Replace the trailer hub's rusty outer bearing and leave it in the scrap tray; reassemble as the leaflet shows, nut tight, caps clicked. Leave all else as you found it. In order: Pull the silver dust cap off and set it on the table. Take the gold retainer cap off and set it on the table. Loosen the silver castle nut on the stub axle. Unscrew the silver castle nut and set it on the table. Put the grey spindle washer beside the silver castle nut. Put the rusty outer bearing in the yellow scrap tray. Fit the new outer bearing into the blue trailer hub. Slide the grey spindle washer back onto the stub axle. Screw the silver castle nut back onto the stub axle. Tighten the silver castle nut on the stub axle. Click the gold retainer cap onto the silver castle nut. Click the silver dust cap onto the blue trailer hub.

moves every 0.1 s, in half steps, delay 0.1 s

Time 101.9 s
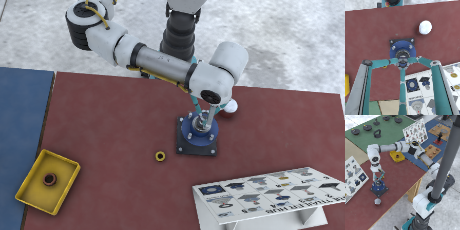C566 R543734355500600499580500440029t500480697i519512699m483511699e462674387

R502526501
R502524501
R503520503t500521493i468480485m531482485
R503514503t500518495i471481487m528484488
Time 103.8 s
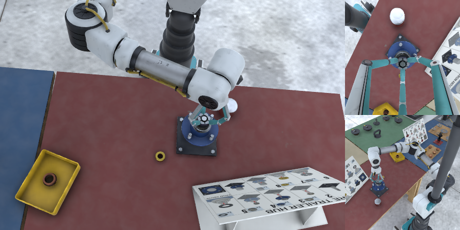C566 R544740355500600500498500400029t500479698i519511698m483511698e461675387

R502500501500648500500
R502500501500648500500
R502500501500648500500
R502500499500646500500
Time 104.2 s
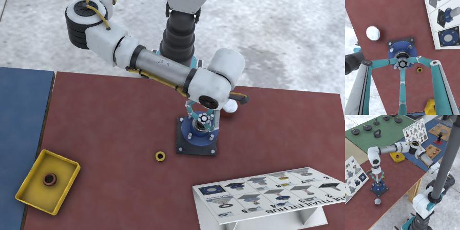C566 R544740355500600500426500432029t500479698i519511698m483511698e461673387

R502500499500646500500e499482504
R502500499500646500500
R502498499500648500500
R502498499500648500500
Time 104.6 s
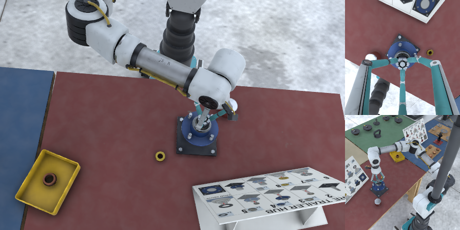C566 R544740355500600500400500506029t500479698i519511698m483511698e461671388

R502498499500648500500
R500498500500646500500
R500498500500646500500
R500498500500646500500
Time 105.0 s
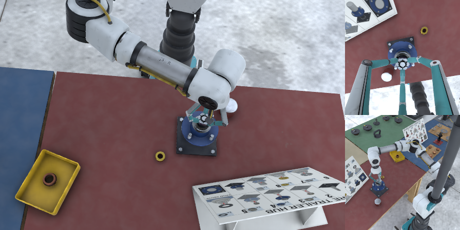C566 R544740355500600500435500576029t500479698i519511698m482511698e461668388

R500498500498648501500e500476506
R501498502498648501500
R501498502500648500500
R501498502500646500500
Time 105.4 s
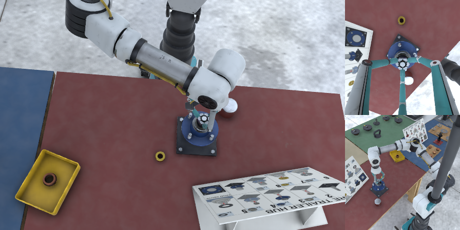C566 R544740355500600500510500600029t500479698i519511698m483511698e462665389

R501498502500646500500
R501496502501646502500e511472507
R501496502500648500500
R501496502500648500500
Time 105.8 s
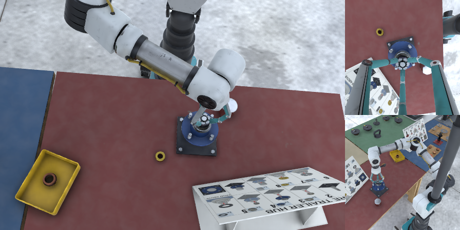C566 R544740355500600500584500554029t500479698i519511698m483511698e462660391

R501496502500630500500t500515496i478488492m521488492
R501496502500600500500t500499500i499500500m500499500
R502498501500564500500i501500500m499500500
Rt500498500i501500500m499500500
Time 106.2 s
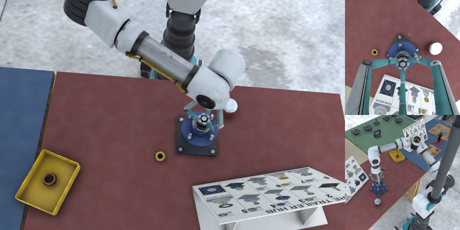C566 R544740355500600500600500499032t500478698i520512699m482512699e463656392

R503498503500514500500t500499500i501501500m499500500
Rt500498500i501501500m498501500
Rt500493500i505504500m492504500
Rt500493501
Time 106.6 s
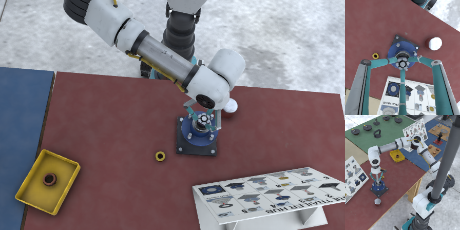C566 R544740355500600500599500490037t500475698i522513699m479513699e463656392

hold
R502498501500490500500t500498501i502501500
R502498501500450500500
R502498501500408500500
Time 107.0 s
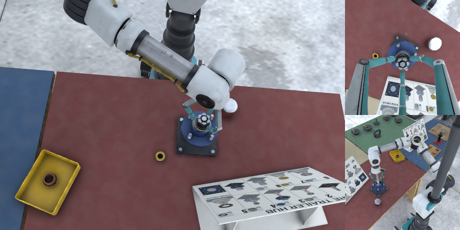C566 R544740355500600500600500492050t500469699i527516699m473516699e463656392

R501498502500376500500
R502498501500362500500
R502500501498356501500
R502498501498354501500
